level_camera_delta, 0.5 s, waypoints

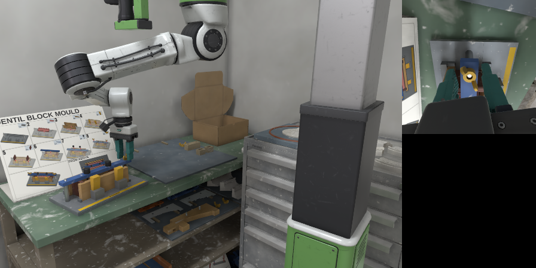R -290 411 1170, 0 100 0, 91 0 -42, 36. Base. Camera 515, 0 27 96, 100 0 0

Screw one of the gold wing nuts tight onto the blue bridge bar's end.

R500500500500500500464 B500500500
